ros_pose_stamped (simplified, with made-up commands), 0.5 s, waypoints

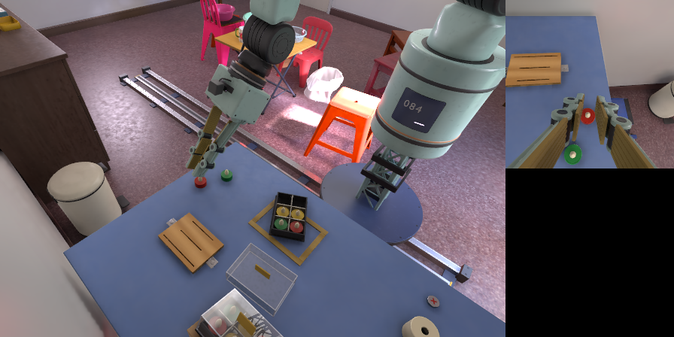R 775 -314 76, 56 -11 -82, -21 -98 -1, 22. Camera 1066 104 588, -54 -44 -72, -68 73 6
pose: {position: {x: 0.7753, y: -0.3137, z: 0.0760}, orientation: {x: 0.948, y: -0.103, z: 0.299, w: 0.027}}
gripper: {position: 0.0220}

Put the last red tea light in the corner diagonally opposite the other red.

pose: {position: {x: 0.7764, y: -0.3141, z: 0.0469}, orientation: {x: 0.949, y: -0.101, z: 0.298, w: 0.034}}
